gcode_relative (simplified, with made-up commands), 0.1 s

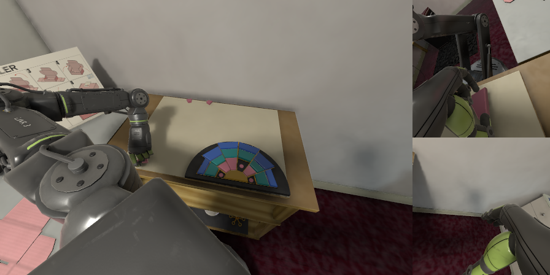R 519 -205 257, 0 0 -100, 100 0 0, 96, tips 15 -12 123, 21 106 124, 4 106 125, -13 107 122, -28 104 102. L 154 474 22, 0 0 -100, 67 74 0, 26, tips 17 -19 107, 17 -76 108, 6 -44 68, -10 -41 61, -21 -39 55. Base. Head 44 49. Camera 76 56 538, 47 46 -75, 70 -72 0

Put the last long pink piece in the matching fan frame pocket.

T2 G91 G1 X1.5 Y-2.3 Z7.6 A0.0 B0.0 C1.0 S11.3
T2 M100 (middle) 0.0 0.0 -1.0
T2 M100 (ring) 0.1 -0.4 -1.6
T2 M100 (little) 0.3 -0.7 -1.0
